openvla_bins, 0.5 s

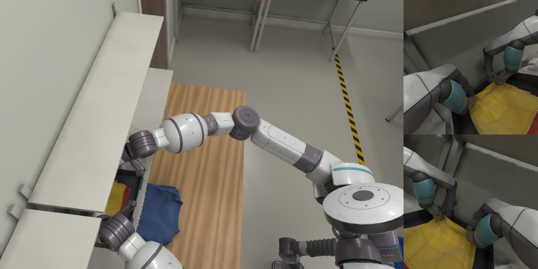R -402 181 1138, -43 68 59, -89 -18 -43, 0, tips 23 52 152, 30 72 155, 6 69 153. L -413 267 1074, -35 27 90, 82 55 15, 0, tips 23 -52 151, 30 -70 154, 6 -66 152. Base. Camera 2194, 7 -58 -81

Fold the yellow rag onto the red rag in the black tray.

127 129 130 128 130 127 0 128 128 128 128 128 128 128 128 128 127 129 129 127 129 126 0 128 128 128 128 128 128 128 128 128 128 128 128
